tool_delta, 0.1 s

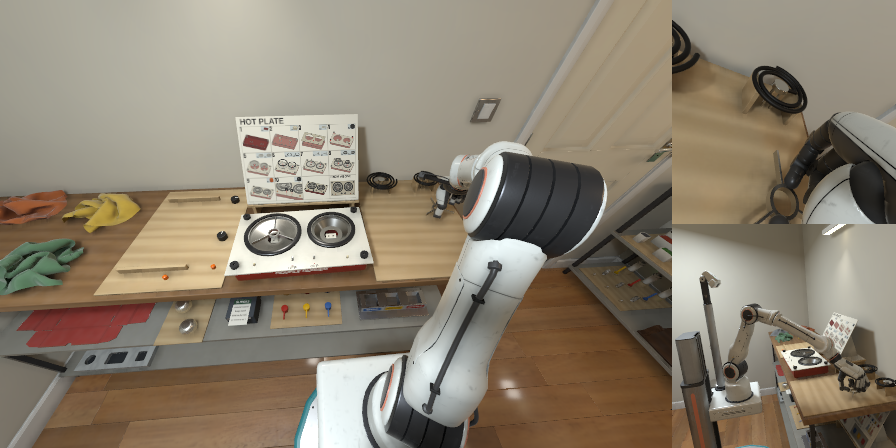R 401 590 665, 0 100 0, 43 0 90, 18, tips 24 39 154, 24 95 156, 9 62 97, -14 57 86, -30 57 78. Base. Head -5 45. Camera 621, 0 71 71, 100 0 0

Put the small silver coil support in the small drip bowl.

R523478462500500500496t501502499i500498499m500500496r500501497l500501497 B500500500 E500499
